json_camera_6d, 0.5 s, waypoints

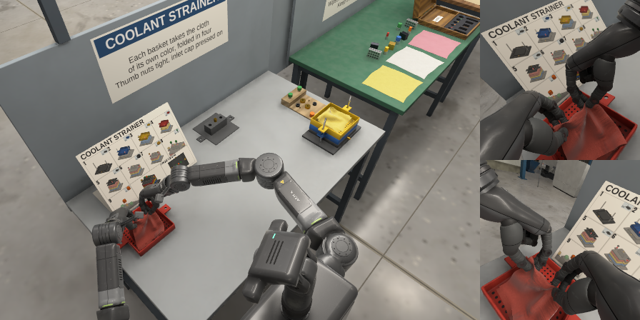R -338 191 1290, -18 81 55, -92 -34 20, 0, tips 16 42 123, 23 56 125, 6 56 124, -10 43 56, -22 42 51. L -385 234 1255, 23 49 84, 45 71 -54, 1, tips 16 -43 122, 23 -59 124, 6 -59 124, -10 -43 56, -22 -42 51. Base. Camera 1188, 0 -66 -75
{"right": {"position": [-0.338, 0.191, 1.290], "rotation": [-0.354, 0.473, -0.807, -0.918, -0.341, 0.203], "gripper": 0.000, "thumb": [0.016, 0.042, 0.123], "index": [0.023, 0.056, 0.125], "middle": [0.006, 0.056, 0.124], "ring": [-0.010, 0.043, 0.056], "little": [-0.022, 0.042, 0.051]}, "left": {"position": [-0.385, 0.234, 1.255], "rotation": [0.863, -0.503, 0.053, 0.449, 0.715, -0.537], "gripper": 0.001, "thumb": [0.016, -0.043, 0.122], "index": [0.023, -0.059, 0.124], "middle": [0.006, -0.059, 0.124], "ring": [-0.010, -0.043, 0.056], "little": [-0.022, -0.042, 0.051]}, "base": [0.000, 0.000, 0.000]}

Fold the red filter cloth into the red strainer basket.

{"right": {"position": [-0.353, 0.189, 1.308], "rotation": [-0.354, 0.474, -0.806, -0.917, -0.343, 0.202], "gripper": 0.000, "thumb": [0.017, 0.054, 0.118], "index": [0.022, 0.050, 0.122], "middle": [0.006, 0.053, 0.122], "ring": [-0.011, 0.043, 0.056], "little": [-0.021, 0.041, 0.051]}, "left": {"position": [-0.400, 0.231, 1.273], "rotation": [0.863, -0.503, 0.053, 0.450, 0.715, -0.535], "gripper": 0.000, "thumb": [0.016, -0.051, 0.118], "index": [0.023, -0.053, 0.123], "middle": [0.006, -0.054, 0.122], "ring": [-0.011, -0.043, 0.056], "little": [-0.021, -0.041, 0.051]}, "base": [0.000, 0.000, 0.000]}
